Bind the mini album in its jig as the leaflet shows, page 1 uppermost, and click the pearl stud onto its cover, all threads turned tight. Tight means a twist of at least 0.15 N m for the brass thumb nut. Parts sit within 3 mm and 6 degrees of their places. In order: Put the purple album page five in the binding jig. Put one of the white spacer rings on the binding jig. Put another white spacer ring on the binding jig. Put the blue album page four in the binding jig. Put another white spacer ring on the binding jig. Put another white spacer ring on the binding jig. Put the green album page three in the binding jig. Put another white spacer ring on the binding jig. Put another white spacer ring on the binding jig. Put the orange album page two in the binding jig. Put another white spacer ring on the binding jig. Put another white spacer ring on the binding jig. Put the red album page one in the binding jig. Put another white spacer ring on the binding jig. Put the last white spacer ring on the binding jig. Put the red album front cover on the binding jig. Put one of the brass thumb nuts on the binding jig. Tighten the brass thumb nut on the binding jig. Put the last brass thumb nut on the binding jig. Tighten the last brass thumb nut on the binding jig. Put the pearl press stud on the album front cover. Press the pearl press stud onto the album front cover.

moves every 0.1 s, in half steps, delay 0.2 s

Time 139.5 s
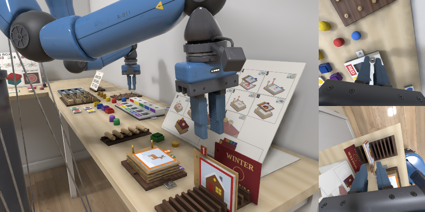C515 R521540350509599505409510461024e440496370 L462560558500600501600500500014e409518501

L524500374498488499500
L524500374498488499500
L526500374498488499500
L526500374498488499500
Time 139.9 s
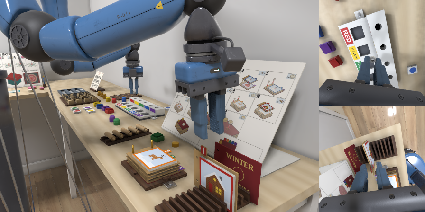C515 R521540350509599505409510461024e440496370 L468560531500600501600500508014e399518492

L524500374498488499500
L524498374498488501500
L526498374498488501500
L526500374498488499500
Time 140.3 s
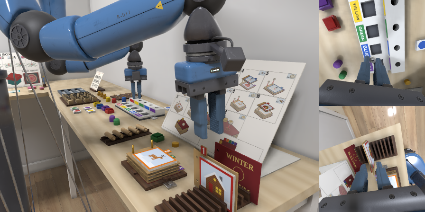C515 R521540350509599505409510461024e440496370 L473559503500600501598500517014e396518493

L526500374498488499500
L527498372498488499500
L527498372498488499500
L525498372498490499500
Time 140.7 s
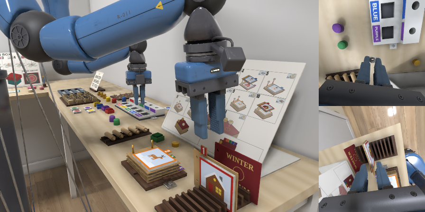C515 R521540350509599505409510461024e440496370 L479559476500600501596500526014e403518494

L525498372498490499500
L526498374498490499500
L526498374498490499500
L525498372498490499500
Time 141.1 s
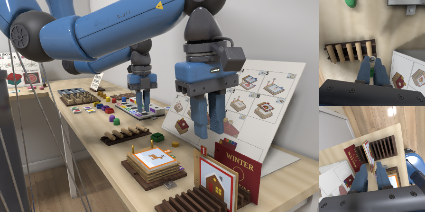C515 R521540350509599505409510461024e440496370 L484559448500600501594500534014e416517486

L525500372498490499500
L526500374498490499500
L525504378498488499500
L522508388498486499500
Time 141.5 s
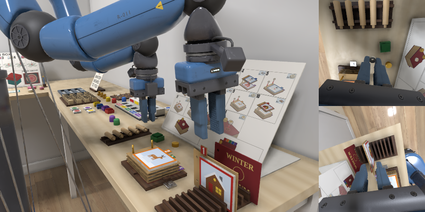C515 R521540350509599505409510461024e440496370 L490559421500600501591500541014e429511471

L514508425498488499500
L506508464498492499500
L501506488498496499500
hold
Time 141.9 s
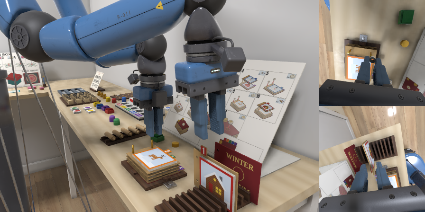C515 R521540350509599505409510461024e440496370 L495560398500600501587500550014e439501456

hold
hold
hold
hold
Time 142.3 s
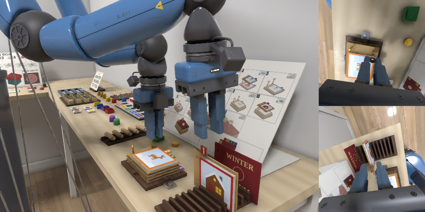C515 R521540350509599505409510461024e440496370 L495561397500600500586500551014e440500455

L500500500
L500500500
hold
L500500500
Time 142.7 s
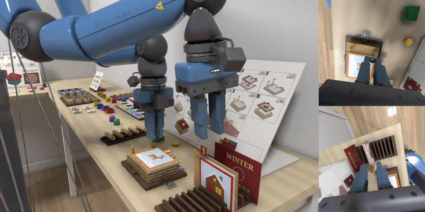C515 R521540350509599505409510461024e440496370 L495561397500600500586500551014e440500455

hold
hold
L496502505
L493506508
L493508508
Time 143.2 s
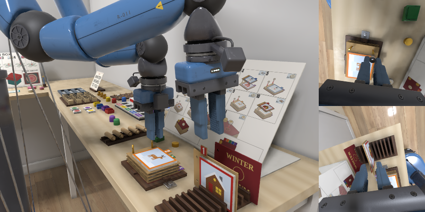C515 R521540350509599505409510461024e440496370 L495561397500600500586500551014e440500455

L496508507
L499508504
L499508502
L500508500
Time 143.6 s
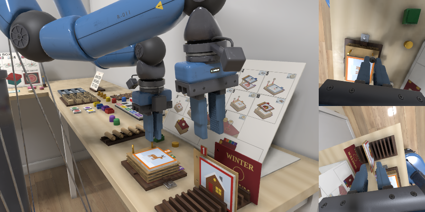C515 R521540350509599505409510461024e440496370 L494563398500600500586500551014e438502456

L500510500
L500518500
L498526499
L498518499
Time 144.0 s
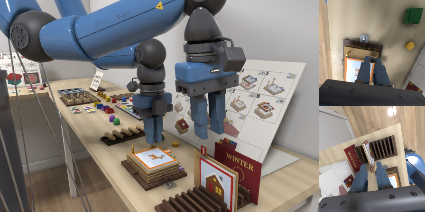C515 R521540350509599505409510461024e440496370 L494565398500600500586500551014e439502456

hold
L500500500
hold
L500500500500500500504
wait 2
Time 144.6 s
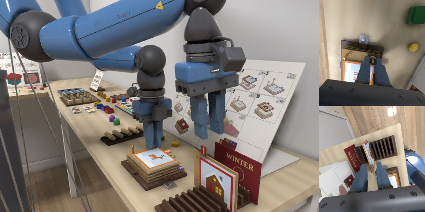C515 R521540350509599505409510461024e440496370 L494569398500600500586500551014e439501456

hold
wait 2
L499496502
L499486502
L499476504
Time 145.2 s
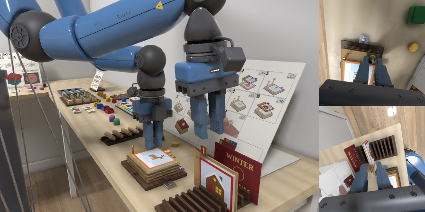C515 R521540350509599505409510461024e440496370 L494569398500600500586500551018e439501456

L496466520
L492462543
L486472577
L481486607
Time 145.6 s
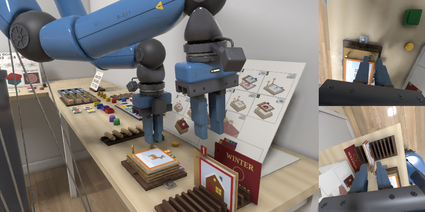C515 R521540350509599505409510461024e440496370 L494564400500600500586500551018e438503458

L479494621
L479498623
L479502621
L479504621
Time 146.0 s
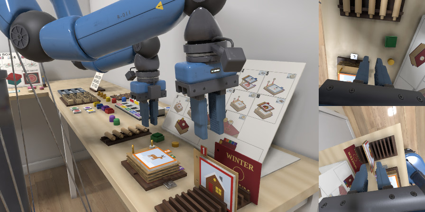C515 R521540350509599505409510461024e440496370 L490559421501600499586500551018e429511472

L479504621
L479504621
L477504622502502501500
L479504623
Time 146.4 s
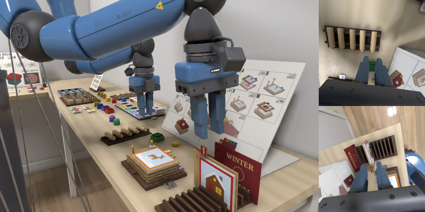C515 R521540350509599505409510461024e440496370 L486560448500600499586500551018e417517486

L479504621
L479504621
L479502621
L479502621
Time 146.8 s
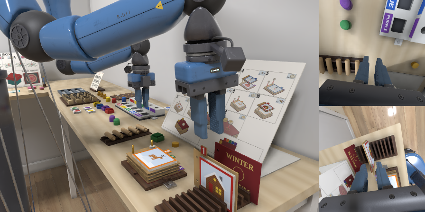C515 R521540350509599505409510461024e440496370 L481560475500600499586500550018e405518494

L481504624
L481502624
L479502623
L479502623
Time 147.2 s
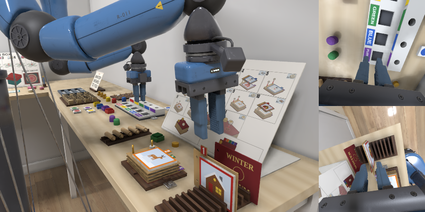C515 R521540350509599505409510461024e440496370 L476561501500600499586500550018e398518494

L481502622
L481502622502502501500
L481502624
L480502625
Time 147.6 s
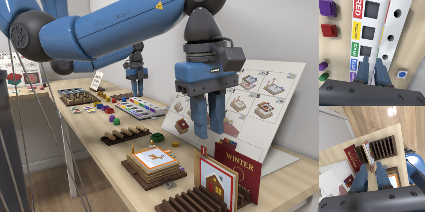C515 R521540350509599505409510461024e440496370 L472561528501600499586500550018e401518494

L480502625
L479502623
L479502623
L481504624
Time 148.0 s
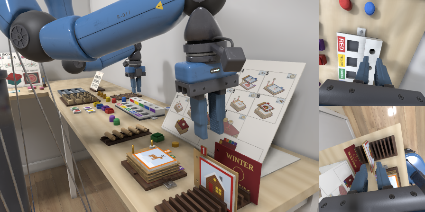C515 R521540350509599505409510461024e440496370 L468562555501600499587500550018e410517501

L481504624
L479506623
L479510623
L479514621502502501500
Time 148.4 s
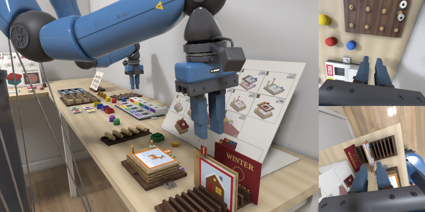C515 R521540350509599505409510461024e440496370 L463562581500600499587500550018e418514517

L483522610
L484528591
L490526555
L496520520
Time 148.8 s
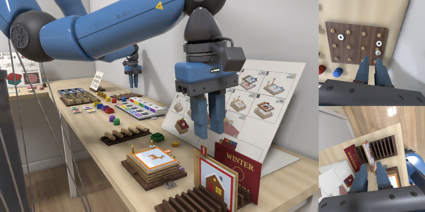C515 R521540350509599505409510461024e440496370 L459566607500600499587500549018e423505536

L499510502
hold
hold
hold
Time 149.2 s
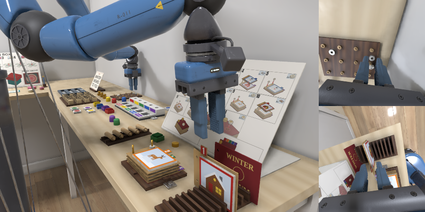C515 R521540350509599505409510461024e440496370 L457571614500600499587500549018e424501542

hold
hold
L499500502
L499500502
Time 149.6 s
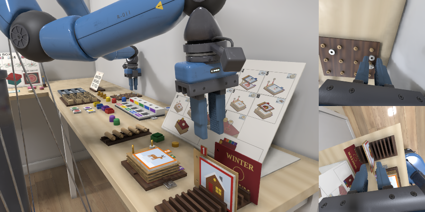C515 R521540350509599505409510461024e440496370 L457571614500600500587500549018e424501542

hold
hold
L499510502
L499520502
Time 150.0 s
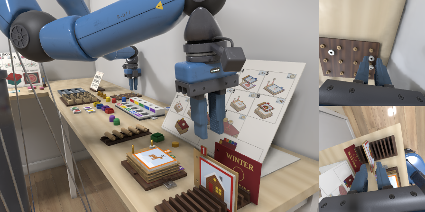C515 R521540350509599505409510461024e440496370 L457571614500600500587500549018e424501542

L498522499
L498518499
L500514500
L500510500
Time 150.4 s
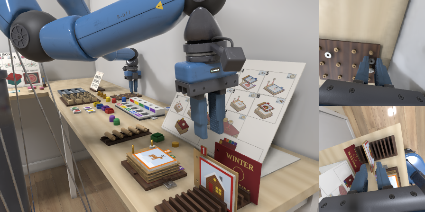C515 R521540350509599505409510461024e440496370 L457575614500600500587500549018e425501543

L500506500
L500502500500500500494
L500500500
hold
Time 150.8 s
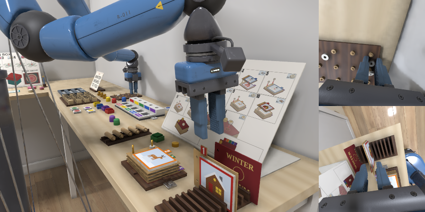C515 R521540350509599505409510461024e440496370 L457577615500600500587500549018e425500544

hold
L500498500
L500488500
L499472496
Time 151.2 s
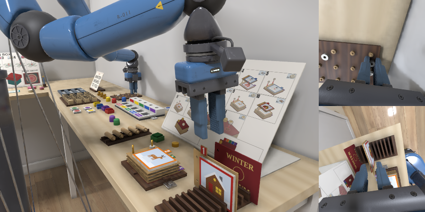C515 R521540350509599505409510461024e440496370 L457577615500600500587500549013e425500544

L501454482
L503442461
L507448425
L510462395
